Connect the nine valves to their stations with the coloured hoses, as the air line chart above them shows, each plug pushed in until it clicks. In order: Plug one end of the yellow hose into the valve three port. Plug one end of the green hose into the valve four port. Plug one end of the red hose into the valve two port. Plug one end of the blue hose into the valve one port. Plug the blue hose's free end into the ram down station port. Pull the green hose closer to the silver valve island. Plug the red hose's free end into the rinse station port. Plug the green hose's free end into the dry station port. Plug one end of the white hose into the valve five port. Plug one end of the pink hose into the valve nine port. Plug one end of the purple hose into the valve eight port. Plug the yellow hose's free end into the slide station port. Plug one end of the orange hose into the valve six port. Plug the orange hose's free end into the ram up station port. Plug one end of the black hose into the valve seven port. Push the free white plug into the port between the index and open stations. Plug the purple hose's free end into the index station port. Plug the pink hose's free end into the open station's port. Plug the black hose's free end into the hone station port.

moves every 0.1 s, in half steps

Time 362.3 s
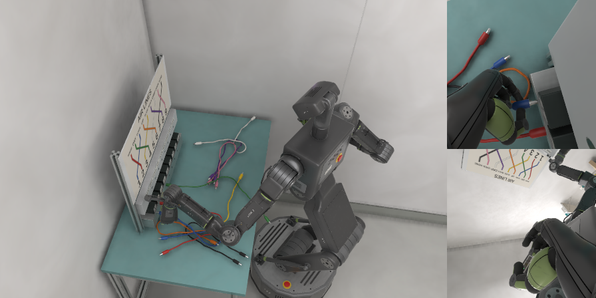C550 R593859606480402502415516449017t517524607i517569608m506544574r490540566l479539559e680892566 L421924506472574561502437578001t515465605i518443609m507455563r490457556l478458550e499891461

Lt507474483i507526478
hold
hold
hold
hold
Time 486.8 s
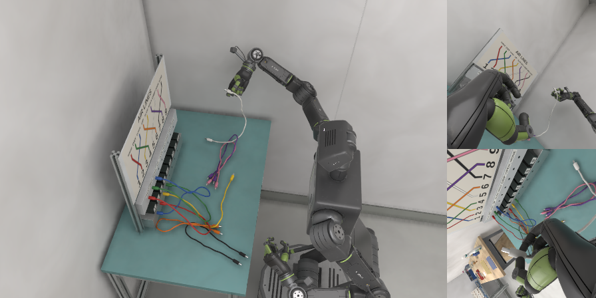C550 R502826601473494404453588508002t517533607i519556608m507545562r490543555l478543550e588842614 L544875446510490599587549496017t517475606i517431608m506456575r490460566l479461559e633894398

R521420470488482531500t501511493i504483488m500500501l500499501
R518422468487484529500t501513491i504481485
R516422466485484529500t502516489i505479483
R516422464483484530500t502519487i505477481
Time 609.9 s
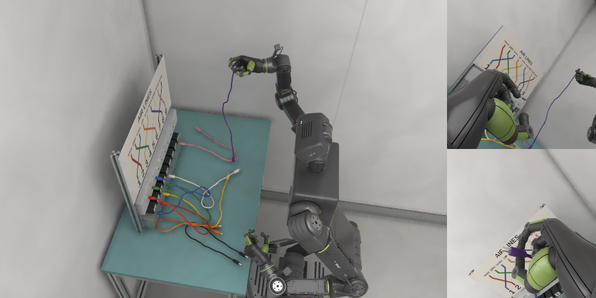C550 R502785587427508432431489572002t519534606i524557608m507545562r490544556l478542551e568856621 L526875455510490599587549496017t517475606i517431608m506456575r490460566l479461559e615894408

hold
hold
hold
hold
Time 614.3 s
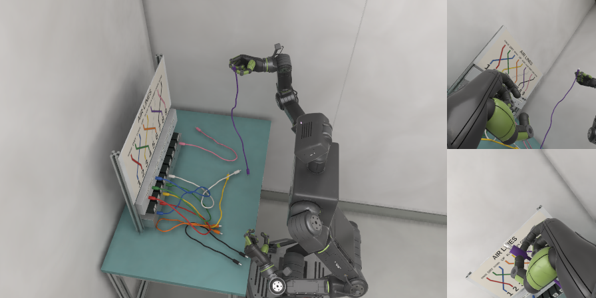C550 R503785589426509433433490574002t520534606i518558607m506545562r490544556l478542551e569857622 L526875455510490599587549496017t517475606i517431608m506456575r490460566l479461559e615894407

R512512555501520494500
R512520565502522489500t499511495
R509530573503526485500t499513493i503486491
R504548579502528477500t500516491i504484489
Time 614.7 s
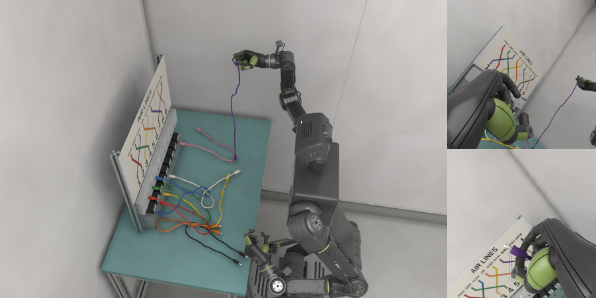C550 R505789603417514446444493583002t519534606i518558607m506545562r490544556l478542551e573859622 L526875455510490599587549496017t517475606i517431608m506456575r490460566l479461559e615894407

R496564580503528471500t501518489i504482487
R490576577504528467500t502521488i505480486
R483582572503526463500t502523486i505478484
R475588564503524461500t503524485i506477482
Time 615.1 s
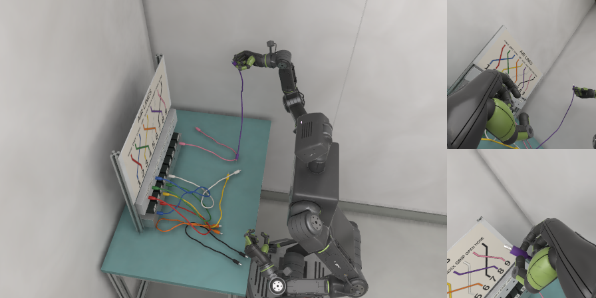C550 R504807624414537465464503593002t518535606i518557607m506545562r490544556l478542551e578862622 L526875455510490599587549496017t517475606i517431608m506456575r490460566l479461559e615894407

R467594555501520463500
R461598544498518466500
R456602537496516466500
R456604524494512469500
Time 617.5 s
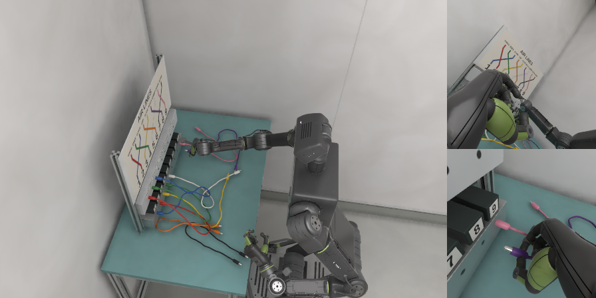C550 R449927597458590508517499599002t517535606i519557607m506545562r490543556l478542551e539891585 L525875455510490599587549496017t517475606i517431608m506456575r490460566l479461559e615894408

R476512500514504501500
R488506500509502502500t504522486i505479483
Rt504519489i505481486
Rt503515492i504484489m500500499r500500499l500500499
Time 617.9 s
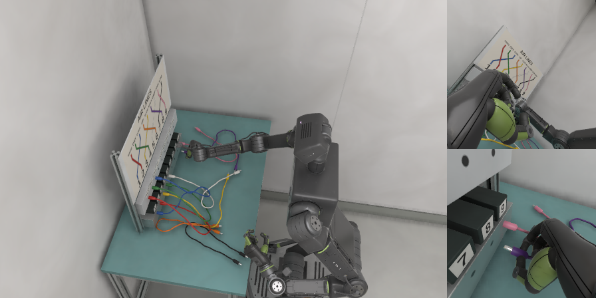C550 R445929598457589516518491598002t518535606i518557607m506545562r490543556l478542551e536891581 L525875455510490599587549496017t517475606i517431608m506456575r490460566l479461559e615894407

Rt502511494i503488492r500501498
Rt501510495i502489493r500500499
hold
R502498502
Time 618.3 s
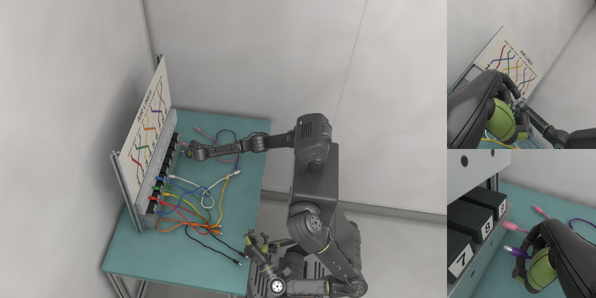C550 R445929598457589516518492598002t518534606i518558608m507545561r490544555l478542550e536891581 L525875455510490599587549496017t517475606i517431608m506456575r490460566l479461559e615894407

R505498503
hold
hold
hold
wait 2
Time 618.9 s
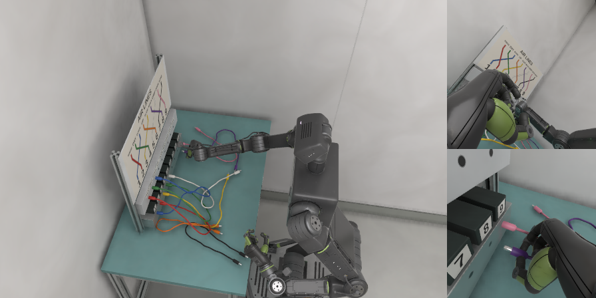C550 R446929598457589516518492598002t518534606i518558608m507545561r490543555l478542550e537891582 L525875455510490599587549496017t517475606i517431608m506456575r490460566l479461559e615894407

R496496501499502496500
R488496500498502490500
R482494499498500488500
R482496499497500486500
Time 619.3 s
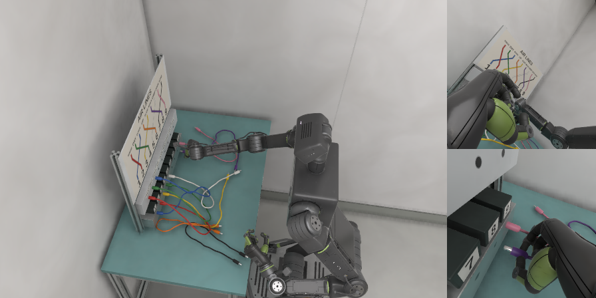C550 R443929598463592515519491598002t518534606i518558608m507545561r490543555l478542550e532888579 L525875455510490599587549496017t517475606i517431608m506456575r490460566l479461559e615894407

R486496501498502488500
R488496500499502492500
hold
R500496500500500498500
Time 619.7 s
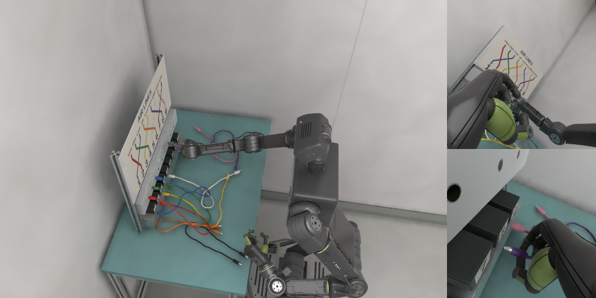C550 R441929598469594514519491598002t518534606i519558608m507545561r490543555l478542550e527885576 L525875455510490599587549496017t517475606i517431608m506456575r490460566l479461559e615894407

hold
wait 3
R500498500
R498498500
R494498501
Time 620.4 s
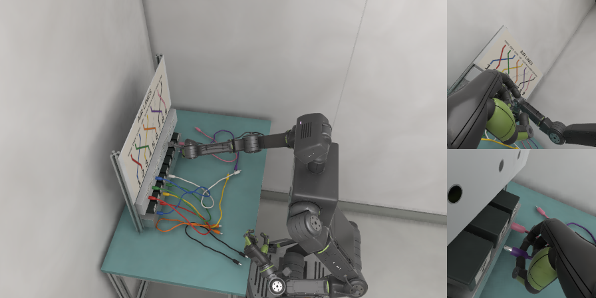C550 R441928598469594514519491598002t518534606i519558608m507545561r490543555l478542550e527884576 L525875455510490599587549496017t517475606i517431608m506456575r490460566l479461559e615894407

R492498501
R492498501
R494498501
Rt503513493i503486491m500500501r500500501l501500501
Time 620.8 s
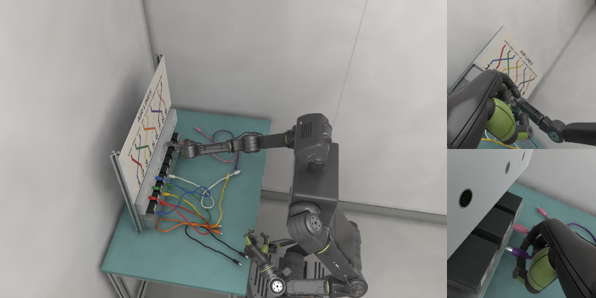C550 R439929599469594514519491598002t517534606i518558608m507545561r490543555l478542550e526883575 L525875455510490599587549496017t517475606i517431608m506456575r490460566l479461559e615894407

Rt504516492i504484489
Rt504518490i504482487
Rt505520488i505480485
Rt505524485i506477482
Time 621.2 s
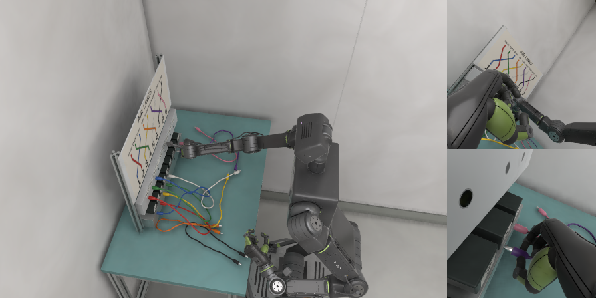C550 R439929599469594514519491598002t517535606i518558607m506545562r490543556l478542551e526883575 L525875455510490599587549496017t517475606i517431608m506456575r490460566l479461559e615894407

R502496500
R506496499t505525484i506476481
R510498500
R512500500t503521487i505479485
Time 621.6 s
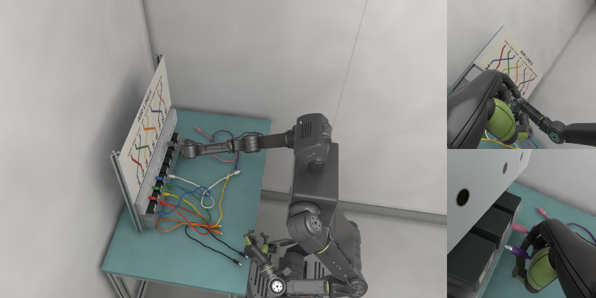C550 R440928598469594514519491598002t518535606i518557607m506545562r490543556l478542551e527884576 L525875455510490599587549496017t517475606i517431608m506456575r490460566l479461559e615894407

Rt502517491i504482489m500500498r499501498l500501499
Rt502513494i503486492
Rt502511495i503487493m500500499r500500499l500500499
R502498500i503487492m500500501l500499500
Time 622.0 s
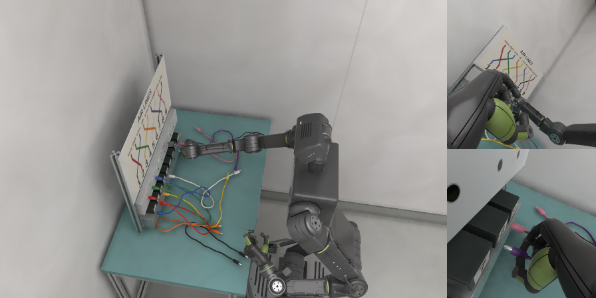C550 R441928598469594514519491598002t518534606i518558608m507545561r490544554l478543550e527885576 L525875455510490599587549496017t517475606i517431608m506456575r490460566l479461559e615894407

hold
hold
hold
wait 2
R500496498
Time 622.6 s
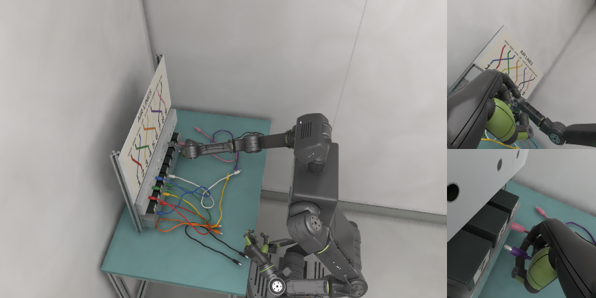C550 R441929598469594514519491598002t519534606i518557608m506546562r490544555l478542550e528885576 L525875455510490599587549496017t517475606i517431608m506456575r490460566l479461559e615894407

R497494494
R493494497t501512494m500500501r500500501l501500501
R492496499
R494498501
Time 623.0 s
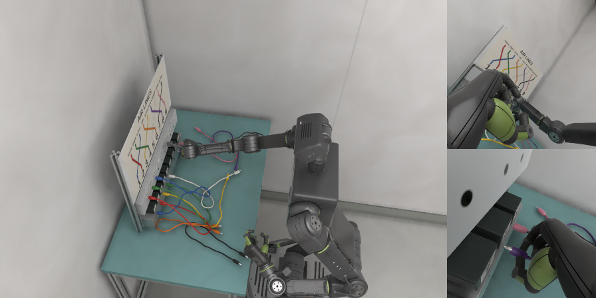C550 R440928598469594514519491598002t518534606i518558608m506546563r490543555l478542551e526884575 L525875455510490599587549496017t517475606i517431608m506456575r490460566l479461559e615894407

R496498501
R496498501t502513493i503486491
Rt503516491i504483489
Rt503518490i504481487
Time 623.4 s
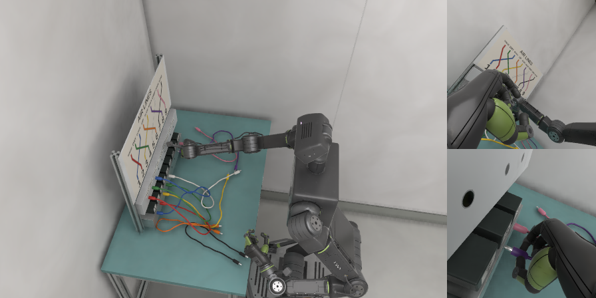C550 R439928598469594514519491598002t518534606i518558608m506546563r490543556l478542551e526883575 L525875455510490599587549496017t517475606i517431608m506456575r490460566l479461559e615894407

Rt504521488i505479485
Rt504523486i506478483
Rt504525483i506476480
Ri506476481
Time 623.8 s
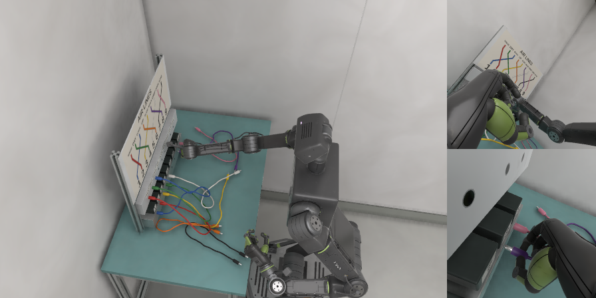C550 R439928598469594514519491598002t518535606i518557608m506546563r490543556l478542551e526884575 L525875455510490599587549496017t517475606i517431608m506456575r490460566l479461559e615894407

hold
Rt504525484
hold
R500496500
R504498499
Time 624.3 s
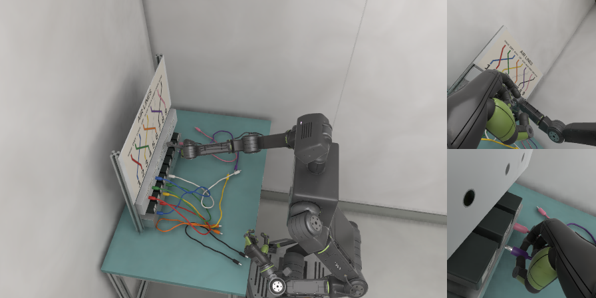C550 R439928598469594514519491598002t518535606i518558608m506546563r490543556l478542551e526884575 L525875455510490599587549496017t517475606i517431608m506456575r490460566l479461559e615894407

R508498499
R512498500t504523485i506477482
R512498500t503519489i505480486m500500499r499500499l500500499
Rt502515492i504484489m500500498r499501498l500501499
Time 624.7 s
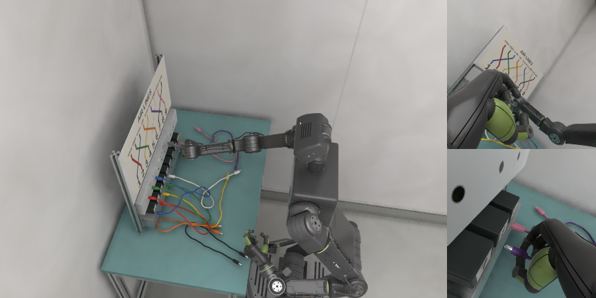C550 R441928598469594514519491598002t518535606i518557608m506546563r490543556l478542551e527885576 L525875455510490599587549496017t517475606i517431608m506456575r490460566l479461559e615894407

Rt501511495i503487492r500501499
Rm500500499
Rm500500501r500500501l500499501
hold
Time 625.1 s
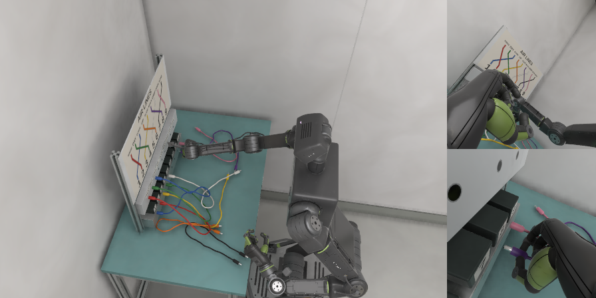C550 R441928598469594514519491598002t518534606i518557608m506546561r490544555l478542550e528885576 L525875455510490599587549496017t517475606i517431608m506456575r490460566l479461559e615894407

hold
hold
R500502502
R497504505
R494502503
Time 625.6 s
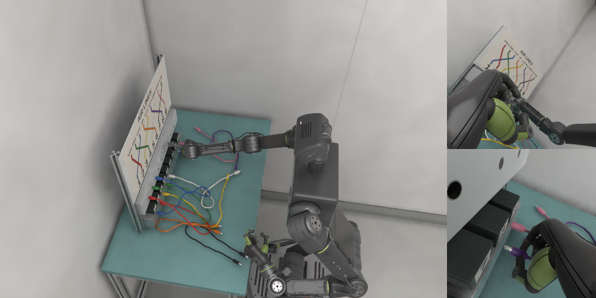C550 R441929598469594514519491598002t518534606i518557608m506546562r490544555l477542551e527885576 L525875455510490599587549496017t517475606i517431608m506456575r490460566l479461559e615894407

R492500501
R492498501
R492496501
hold
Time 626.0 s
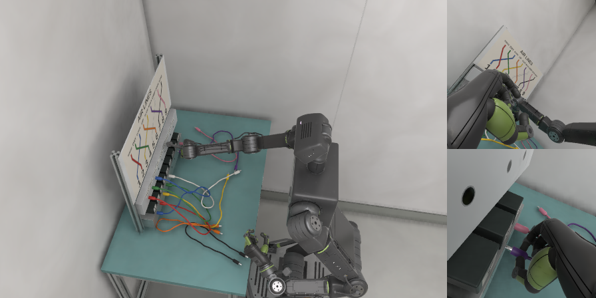C550 R439929599469594514519491598002t518534606i518557608m506546562r490544555l477542551e526884574 L525875455510490599587549496017t517475606i517431608m506456575r490460566l479461559e615894407

hold
Rt502515492i503485490r500499500l501500500
Rt502517490i504482488
Rt503521487i505479485
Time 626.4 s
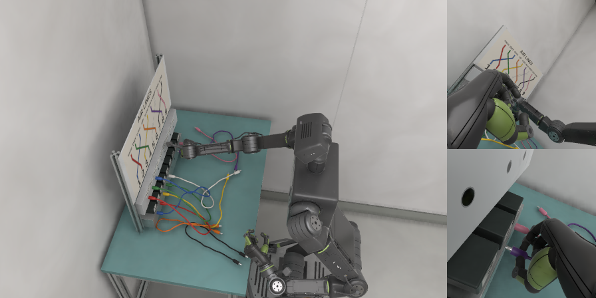C550 R439929599469594514519491598002t518534606i519557608m506546562r490543556l478542551e526883574 L525875455510490599587549496017t517475606i517431608m506456575r490460566l479461559e615894407

R496498501501498504500t503523485i505477482
R492496501499496506500t504525483i506476480
R490496502493496507500
R486494501487498508500
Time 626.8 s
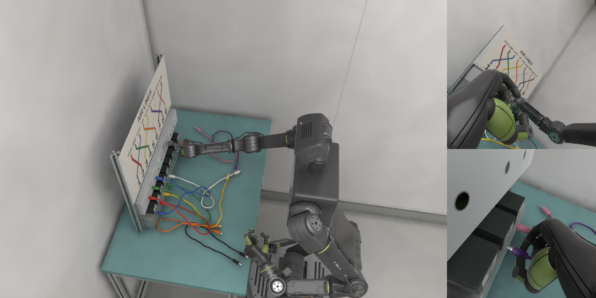C550 R438929599465593511518495598002t518535606i518558608m506546562r490543556l478542551e527884575 L526875455510490599587549496017t517475606i517431608m506456575r490460566l479461559e615894407

R484492499481498508500
R481492497481498506500
R482492493494498503500
R480492491510498500500
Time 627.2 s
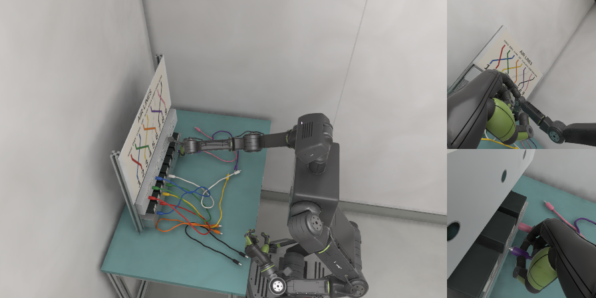C550 R437929599464593504518503598001t517536606i518558608m506546562r490543556l478542551e527884576 L526875455510490599587549496017t517475606i517431608m506456575r490460566l479461559e615894407

R480494491524498498500
R481496495534498496500t504524483i506475481
R479498498538498495500
R477500498536498495500
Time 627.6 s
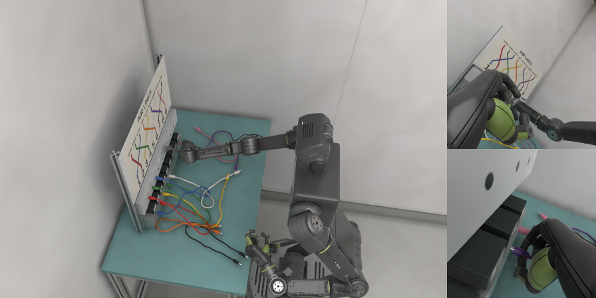C550 R437929599467592523517482597001t516536605i518558608m506546562r490543556l478542551e524883571 L526875455510490599587549496017t517475606i517431608m506456575r490460566l479461559e615894407

R477498496530498497500
R476496492520498498500
R475494488500496502500
R475490486482496503500
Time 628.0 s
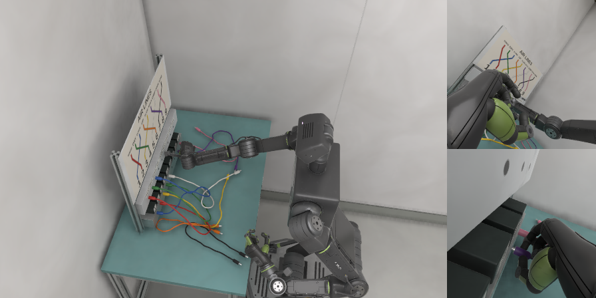C550 R436929599468589533518471594001t514537605i518559608m506546562r490543556l478542551e521882566 L526875455510490599587549496017t517475606i517431608m506456575r490460566l479461559e615894407

R476494490471496505500e500486520
R475496495465496507500
R475498495463494509500
R475498495465494509500
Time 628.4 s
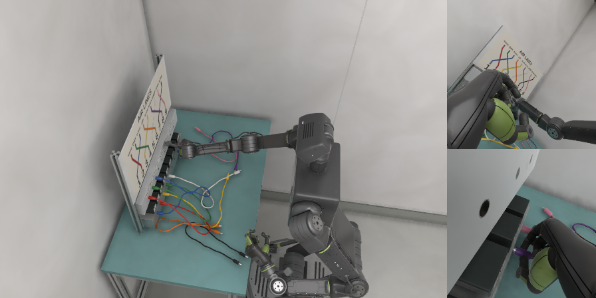C550 R435929599464593510518496598000t513537604i518560608m506546562r490543556l478542551e523881572 L526875455510490599587549496017t517475606i517431608m506456575r490460566l479461559e615894407

R474496493475496507500
R473496489
R473494485504496499500
R479494484516496497500
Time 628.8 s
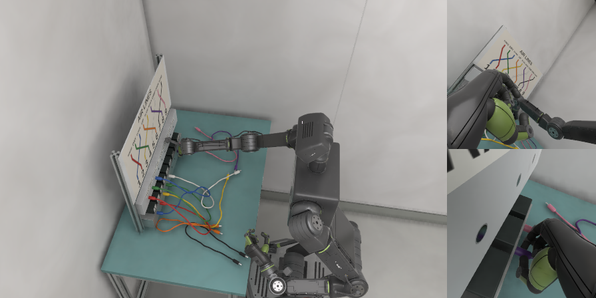C550 R434929599464593505519502598000t513538604i518560608m506546562r490543556l478542551e523881574 L526875455510490599587549496017t517475606i517431608m506456575r490460566l479461559e615894407

R486494488518496501500
R495496495515496503500
R502498500509496506500
R507498503505496507500
